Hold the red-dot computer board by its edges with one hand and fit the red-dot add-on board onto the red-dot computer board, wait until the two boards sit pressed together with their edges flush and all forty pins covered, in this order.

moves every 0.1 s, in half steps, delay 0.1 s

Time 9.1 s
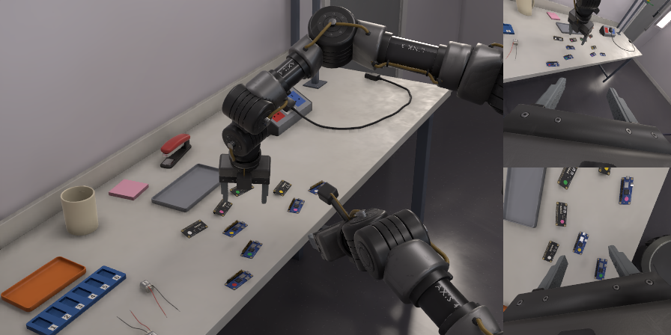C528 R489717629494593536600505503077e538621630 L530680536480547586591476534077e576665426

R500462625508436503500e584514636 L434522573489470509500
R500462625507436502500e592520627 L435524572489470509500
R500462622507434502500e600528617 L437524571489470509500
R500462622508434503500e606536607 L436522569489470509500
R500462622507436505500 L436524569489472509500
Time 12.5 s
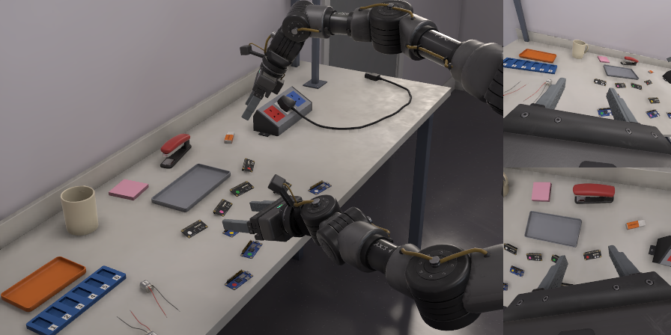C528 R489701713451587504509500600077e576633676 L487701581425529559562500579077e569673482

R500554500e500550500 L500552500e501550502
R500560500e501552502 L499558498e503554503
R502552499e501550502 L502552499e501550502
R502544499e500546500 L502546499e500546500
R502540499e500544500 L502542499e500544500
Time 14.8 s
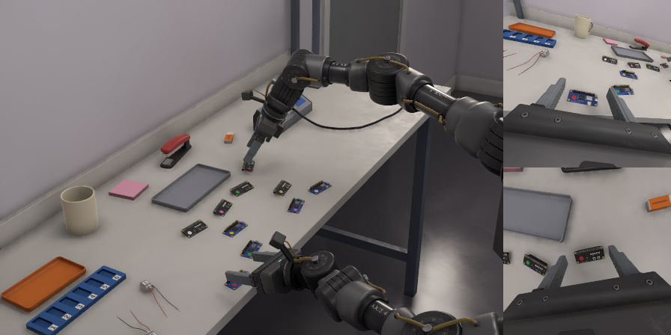C528 R489732712451587504509500600077e576665676 L487732581425529559562500579077e569705483

R486528502 L490538506
R481534503 L492544507
R483530502 L497532503
R487520501 L500518500
R492512499
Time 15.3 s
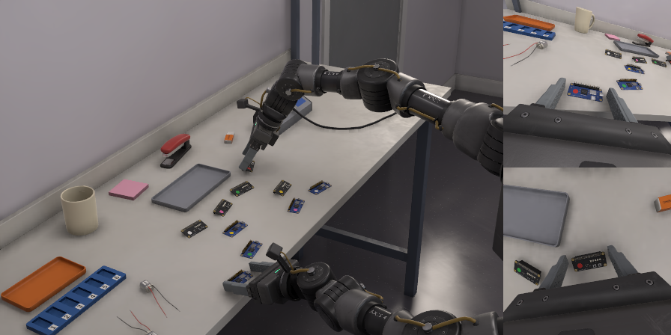C528 R485739713451587504509501600074e571667673 L486739582425529559562500579077e571708486

L502500499
hold
R500500500
R500500500500500500496 L502500499500500500495
hold
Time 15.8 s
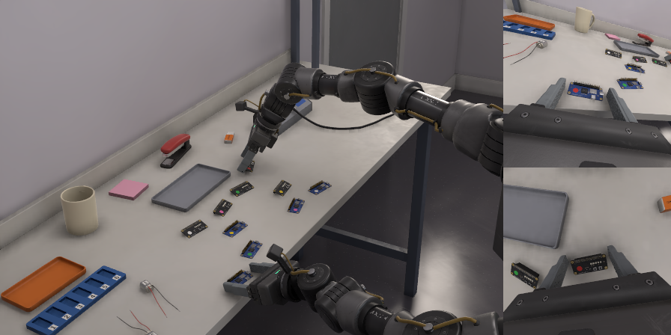C528 R485740713451587504509500600074e569669672 L486739582425529559562500579077e571708487

hold
hold
R502498499500500500460 L500500500500500500492
R502498499500500500460
R500500500500500500490 L500500500500500500497
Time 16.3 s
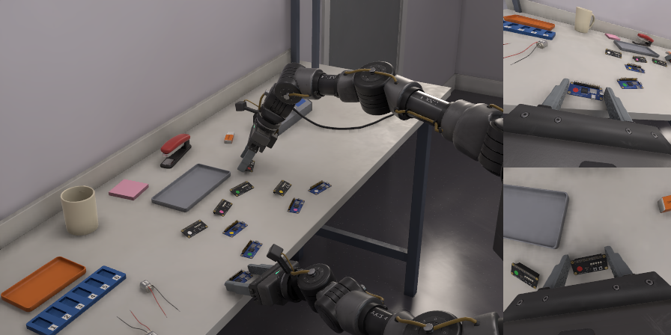C528 R484740713451587504509500600064e569669671 L486739582425529559562500579065e571708487

R500500500500500500490
R500500500500500500490
hold
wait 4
R502474499
R501450492
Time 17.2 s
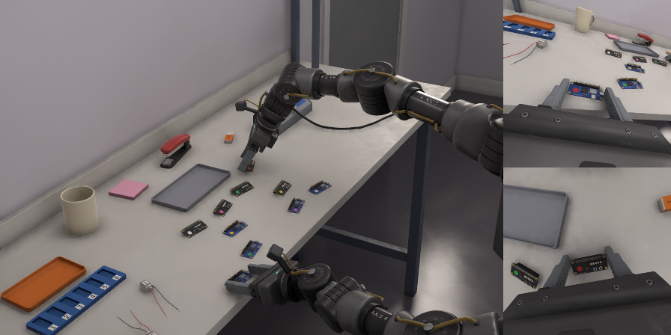C528 R485740713451587504509500600064e568669671 L486740582425529559562500579065e571708487

R499446459500506497500
R497460420499510496500
R495476390499514493500
R495490372496516493500
R494498362495516491500
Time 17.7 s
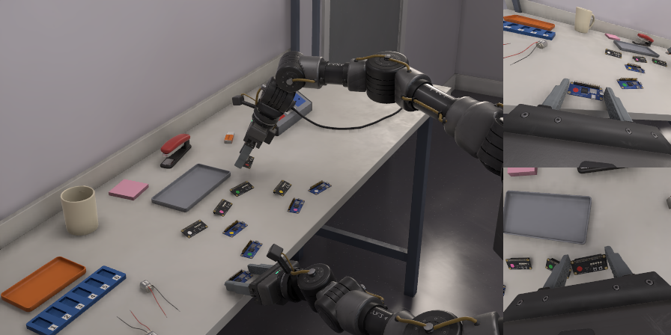C528 R484730697454588508517500599064e574663675 L486739582425529559562500579065e571708487

R494500359495516491500e477482483
R494502359496518490500
R494502359496518490500
R495502361494518490500
R495500361495518491500
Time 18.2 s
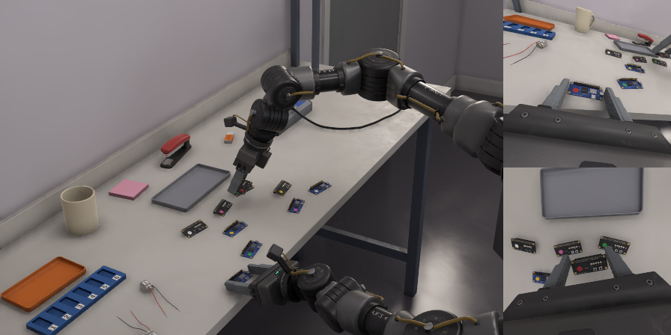C528 R482730662462592511532501595064e568660670 L486739582425529559562500579065e571708487

R495502361496518490500
R494502362496518490500e429478421
R494502359495518491500e430468410
R494500362495518491500e437460404
R495500364495518491500e439462394
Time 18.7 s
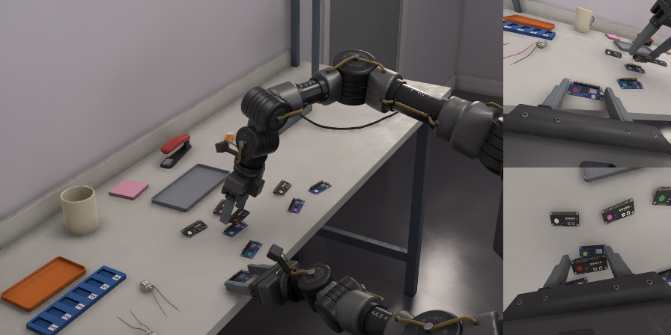C528 R481731627471595513547502588064e552654653 L486740582425529559562500579065e571708487

R497500365496518490500e446462386
R496498374496516493500e454470389
R497498384498514494500
R500504402498512494500
R503510418498508494500e479498428
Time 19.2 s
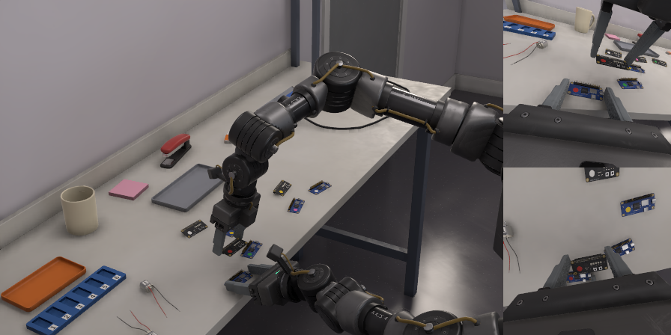C528 R480731596479597514559501581064e539647626 L486739582425529559562500579065e571708487

R509518447e489494454
R513520470499502498500e496498480
R511516488e499502496
R505508496
R502502499
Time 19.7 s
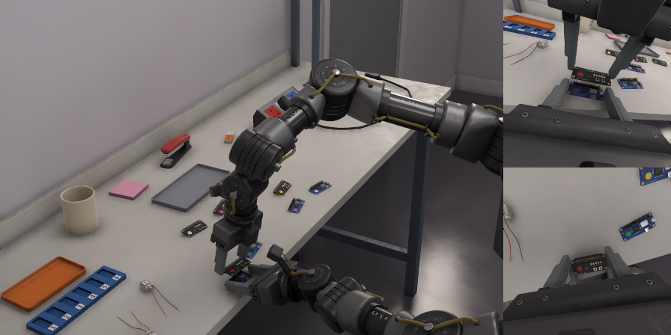C528 R482734586482597514562500579064e536647615 L486740582425529559562500579065e571708487

hold
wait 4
R499504498
R500508497
R500510497
R502508499
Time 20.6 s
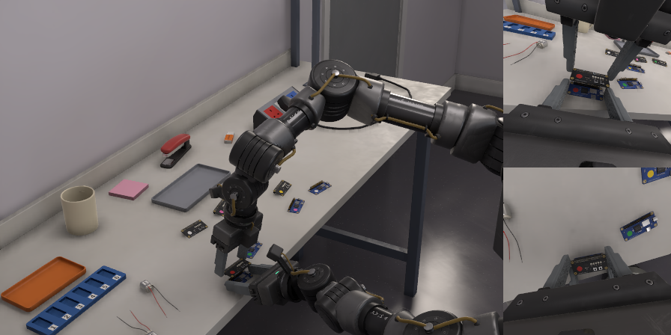C528 R482735585482597514561500579064e535647615 L486739582425529559562500579065e571708487

R505506496
R506506495
R506504495500502500500
R505502496
R503500497
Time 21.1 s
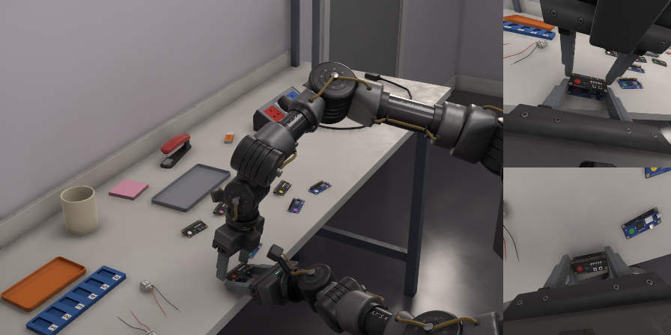C528 R482737585482597514562500579064e535648615 L486739582425529559562500579065e571708487

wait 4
R500500500
R500502500
R500504500
R500508500
R500510500
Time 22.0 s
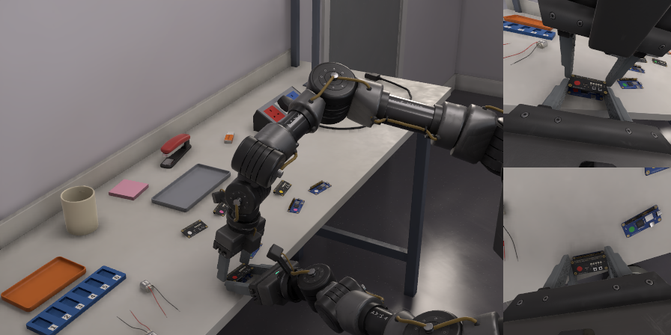C528 R483737584482597514562500578064e535648615 L486740582425529559562500579065e571708487

R500514500
R500514500500500500500
hold
R500512500
hold
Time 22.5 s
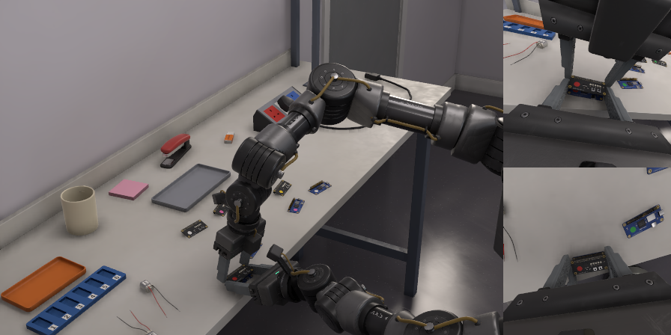C528 R483738584481597514562501579064e535649615 L486739582425529559562500579065e571708487

hold
R500508500
R500502500500500500510
R500502500500500500508
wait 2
R500498500
R500486500
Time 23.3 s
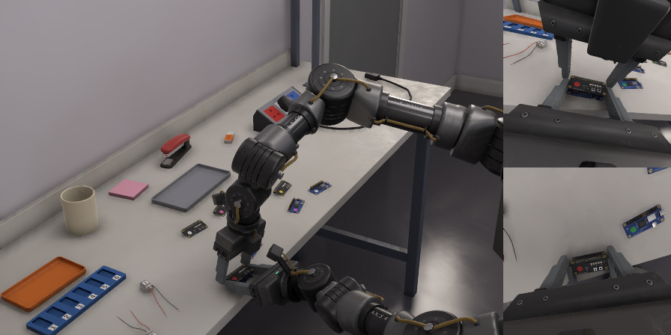C528 R483738584481597514562501579072e535649615 L486739582425529559562500579065e571708487

R500476500
R502480499498500494500
R503492497492500488500
R503500497490500485500
R503504497490500485500
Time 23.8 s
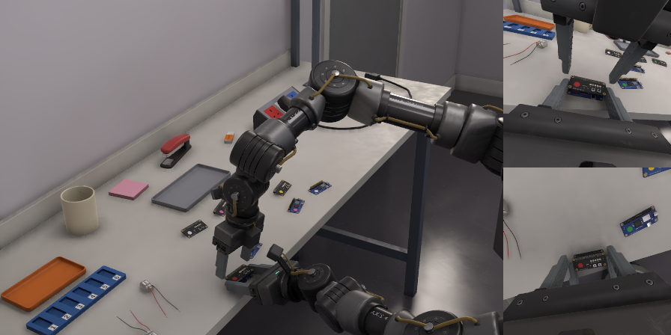C528 R483735584485598511562500579072e535647615 L486739582425529559562500579065e571708487

R503502497488500486500
R503500497491500489500
R502500499495500494500
hold
hold
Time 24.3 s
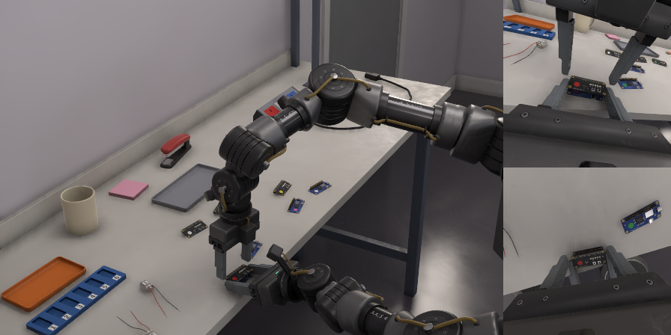C528 R483735584495600503562500579072e535649615 L486739582425529559562500579065e571708487

R500500500500500500460
R501500502500500500460
R501500502500500500460
R500500500500500500463
hold
hold
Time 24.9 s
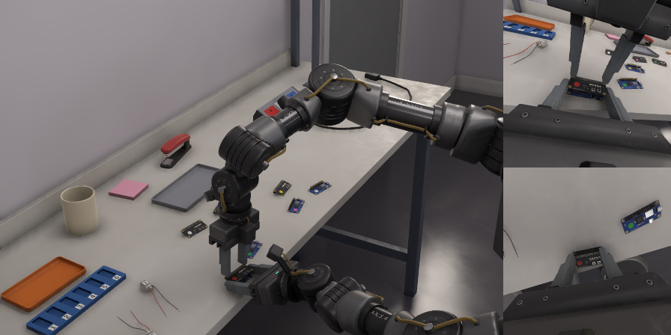C528 R484736584495600503562500579038e535649615 L486739582425529559562500579065e571708487

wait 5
R501500502
hold
R500500500
hold
hold
R500508500
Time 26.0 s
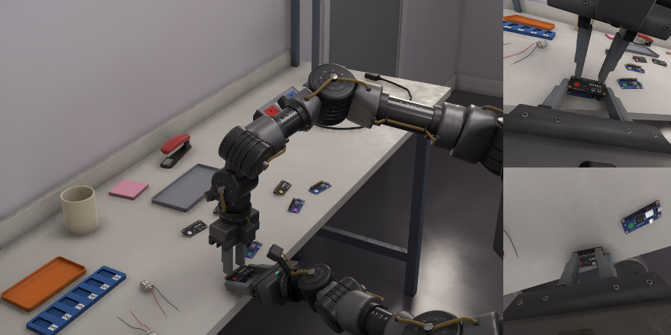C528 R484736584495600503562500579030e535649615 L486739582425529559562500579065e571708487

R498516501
R498524501
R498528501
R497538503
R497542503
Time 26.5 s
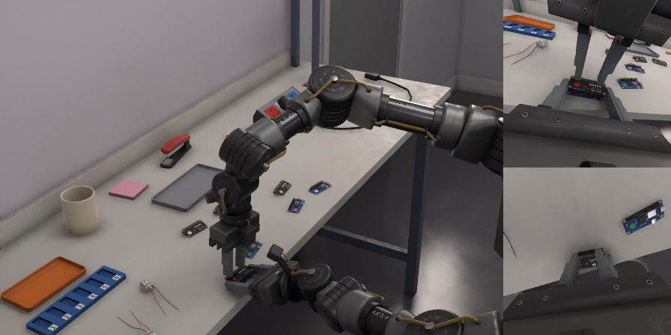C528 R483737584495600503562501579030e535650616 L486739582425529559562500579065e571708487

R498542501
R498536501
R500524503
R500512503
R498502501
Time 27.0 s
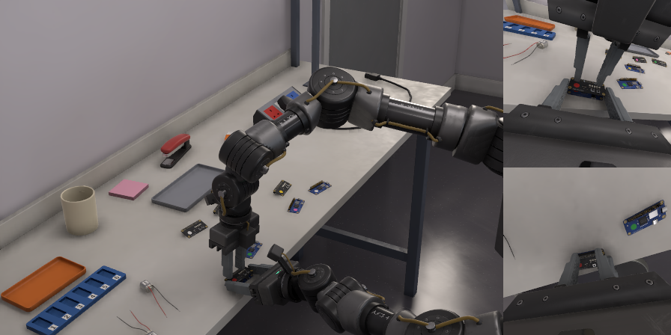C528 R483738584495600504562500579030e534651615 L486739582424529559561500579065e571708487

R497494503
R495492504
R497492503
R498496501
hold
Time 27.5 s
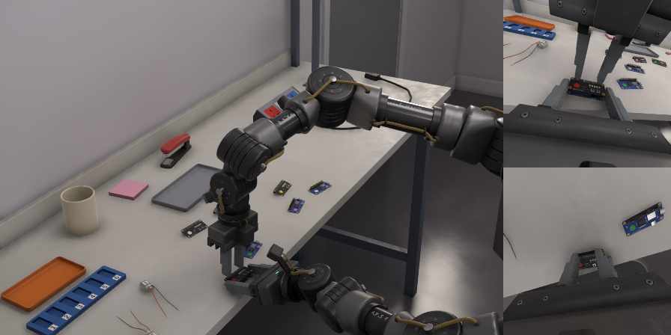C528 R483737584495600503562500579030e535650615 L486739582425529559562500579065e571708487

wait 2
R500500500500500500540
R500500500500500500540
R500500500500500500540
R500500500500500500540
R500500500500500500530
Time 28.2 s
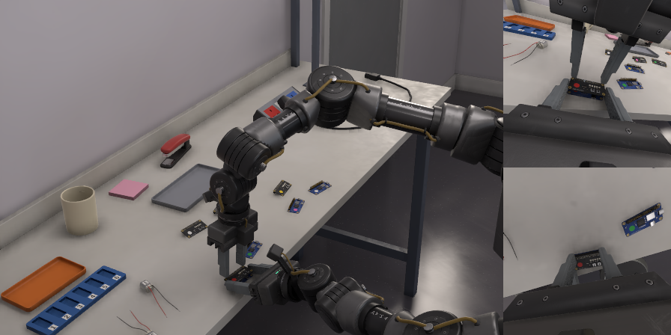C528 R483737585495600503562500579051e535650615 L486739582425529559562500579065e571708487

hold
hold
hold
R498500501
R495498504
R495502504
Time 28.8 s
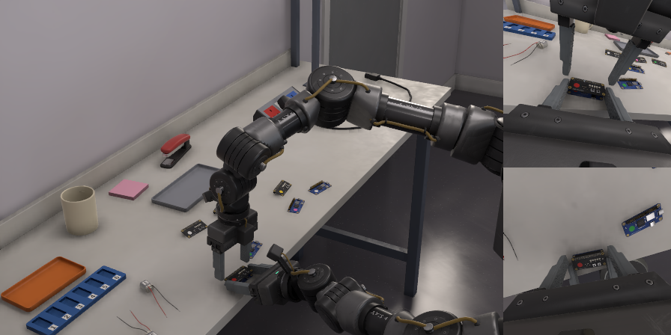C528 R483737585495600503562500579074e535650615 L486739582425529559562500579065e571708487

R497512503
R502516499
R505512496
hold
R503502497
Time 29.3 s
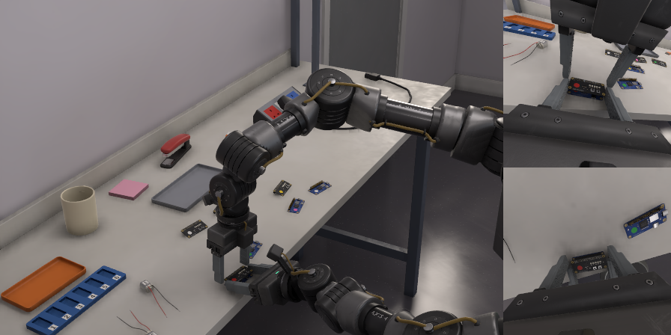C528 R482739585495600503562500578074e534652615 L486739582425529559562500579065e571708487

hold
R500500500500500500486
R500500500
hold
hold
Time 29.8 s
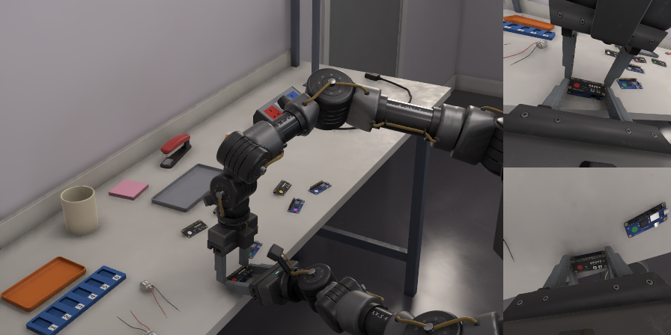C528 R483739585495600503562500579064e534652615 L486739582425529559562500579065e571708487

R500498500
R500494500500500500494
hold
hold
R502494499
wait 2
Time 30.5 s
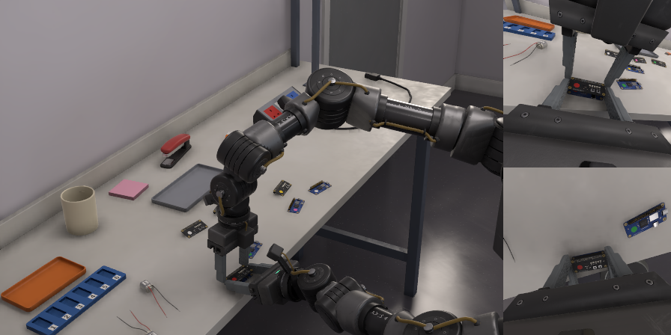C528 R483738585495600503562501578064e534651616 L486739582425528559562500579065e571708487

hold
R500500500
R500504500502500499513 L500502500499500498512
L502502499
hold
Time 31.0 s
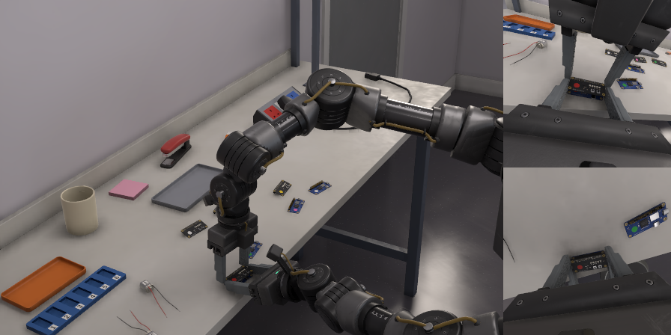C528 R483739585495600504562500578072e534652615 L486739582425529559562500579065e571708487

hold
R500498500 L500498497
R500484500503500503500 L511490488
R498466501505500509500 L527476476499500498500
R497444508505500514500e514460519 L542456466493500492500
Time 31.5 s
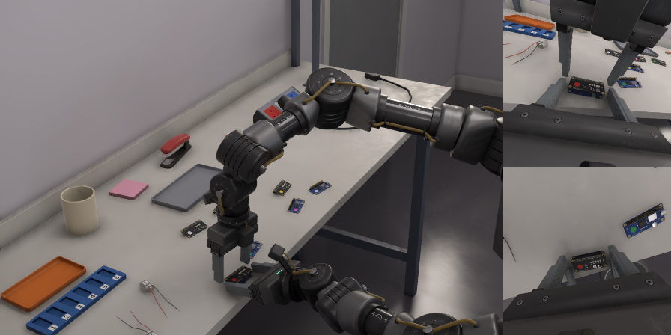C528 R482737585494600505562500579077e534651615 L487739581425530559562500579077e570708485

R492428518503500519500e523448533 L551440461489500488500
R488420529501500523500 L552432463487500485500
R486420536498500525500 L548434466487500482500
R485426534497500524500 L537444473487502482500
R487434530497500521500 L528456478488502486500
